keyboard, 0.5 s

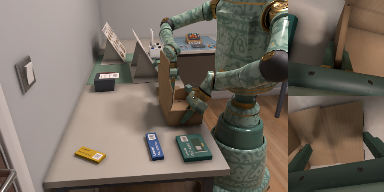R 119 534 1199, -7 99 -8, -15 7 99, 110. L 148 539 878, -59 81 -7, -11 0 99, 9. Base. Camera 1370, -2 43 90, 100 4 0

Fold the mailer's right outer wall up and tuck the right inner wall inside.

R> a1 r25 s13 k3 e2 l3 L> x9
